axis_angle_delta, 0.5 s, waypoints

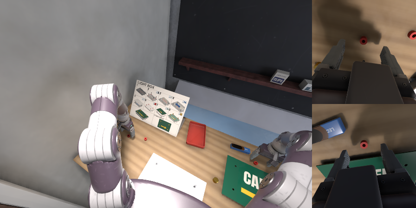R 484 -461 54, 0 0 -100, -20 -98 0, 73. L 409 362 55, 0 0 -100, -19 -98 0, 82. Base. Camera 20 25 790, 68 23 -70, 32 -95 0

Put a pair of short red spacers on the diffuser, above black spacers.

right position: 0.2 -0.1 -4.1; gripper: 3.4
left position: 0.1 0.0 -4.1; rotation: -0.16 0.99 0.03 0.2; gripper: 3.4
base: 0.0 0.0 0.0
